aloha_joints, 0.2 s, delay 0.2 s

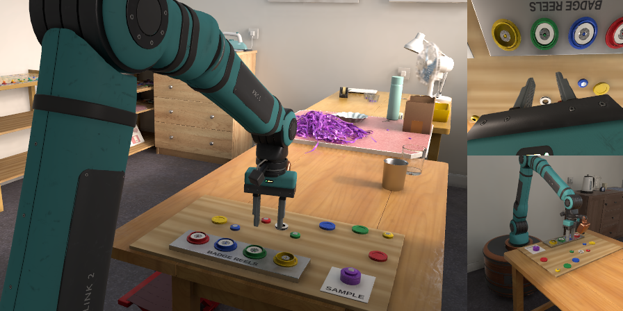R joints 14 12 106 0 62 -14, 713 -166 65, 0 0 -100, 0 100 0, 42. Camera -244 -292 508, 94 21 -29, 22 -97 3
[0.249, 0.207, 1.858, 0.003, 1.074, -0.250, 0.38]

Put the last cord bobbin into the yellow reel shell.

[0.247, 0.353, 1.689, 0.003, 1.093, -0.248, 0.38]
